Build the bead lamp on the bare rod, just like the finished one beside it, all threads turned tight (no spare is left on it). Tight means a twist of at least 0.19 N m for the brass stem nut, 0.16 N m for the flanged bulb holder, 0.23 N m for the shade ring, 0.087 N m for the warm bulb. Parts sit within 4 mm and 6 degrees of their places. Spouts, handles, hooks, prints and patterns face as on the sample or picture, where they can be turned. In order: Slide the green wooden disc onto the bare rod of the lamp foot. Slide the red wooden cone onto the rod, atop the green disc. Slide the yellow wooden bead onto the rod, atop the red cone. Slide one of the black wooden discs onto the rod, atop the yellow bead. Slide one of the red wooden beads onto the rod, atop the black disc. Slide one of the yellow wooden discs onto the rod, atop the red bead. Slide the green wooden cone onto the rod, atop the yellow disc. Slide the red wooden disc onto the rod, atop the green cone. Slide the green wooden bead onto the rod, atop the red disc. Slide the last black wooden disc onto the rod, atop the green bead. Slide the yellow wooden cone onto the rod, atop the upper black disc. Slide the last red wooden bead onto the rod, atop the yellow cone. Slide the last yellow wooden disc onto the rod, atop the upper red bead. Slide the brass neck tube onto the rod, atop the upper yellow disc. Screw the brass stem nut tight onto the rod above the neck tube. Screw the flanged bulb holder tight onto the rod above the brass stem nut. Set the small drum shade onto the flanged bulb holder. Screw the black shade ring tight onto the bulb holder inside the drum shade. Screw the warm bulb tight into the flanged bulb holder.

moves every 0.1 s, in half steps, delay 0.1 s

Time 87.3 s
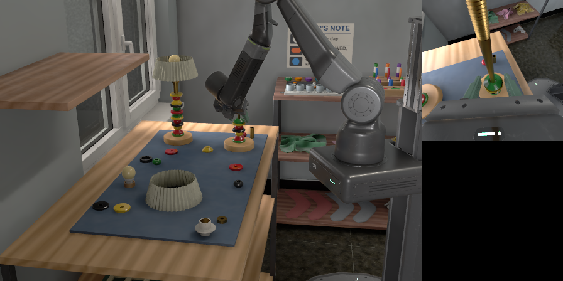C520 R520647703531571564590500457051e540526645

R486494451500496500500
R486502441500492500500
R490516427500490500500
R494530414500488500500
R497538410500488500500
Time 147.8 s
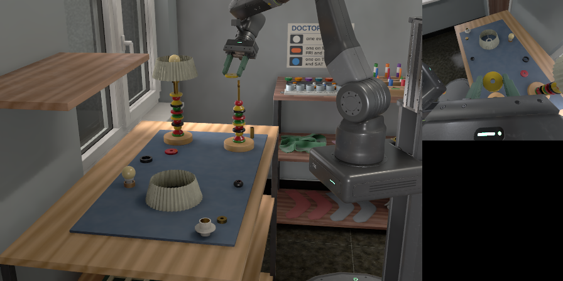C520 R518603700464571439414500551045e577513663

R544514564500516500500
R531514542500516500500
R517512521500510500500
R507506507
R502502500500502498500
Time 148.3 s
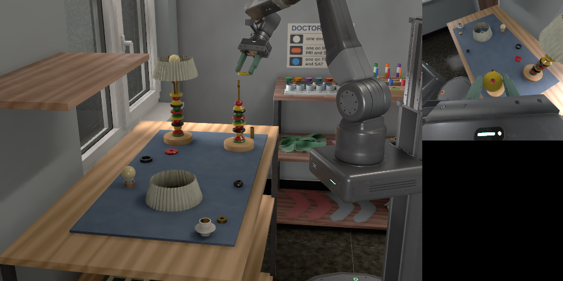C520 R526606710457570443420500560045e580515669

hold
hold
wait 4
R498500498
hold
hold
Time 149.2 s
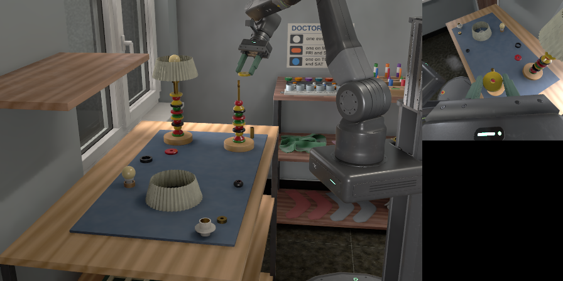C520 R525606710458571443420501560045e579515669

hold
R487500480
R474500463
R472502461
R481504470
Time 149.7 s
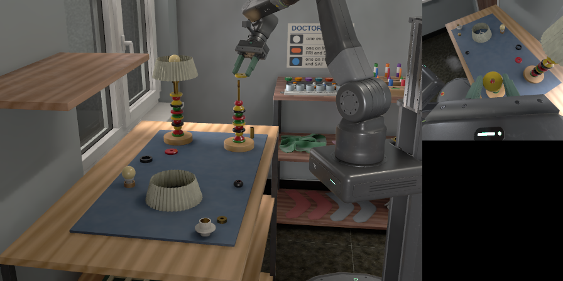C520 R521606705458571444420501560045e578513666

R491506484500500502500
R497510495
R500514498
R502520498
R502536498
